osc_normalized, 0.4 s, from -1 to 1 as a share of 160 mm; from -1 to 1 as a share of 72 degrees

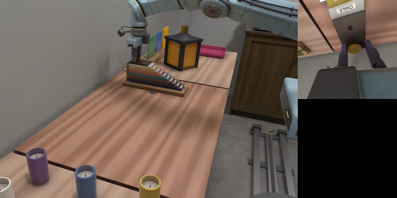R 758 -72 121, -1 0 -100, 2 100 0, 38. Base. Camera 357 951 459, 28 -85 -44, -94 -34 5

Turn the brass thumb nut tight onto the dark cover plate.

[0.029, -0.014, -0.001, 0.007, -0.003, 0.206, -0.06, 0.000, 0.000, 0.000]
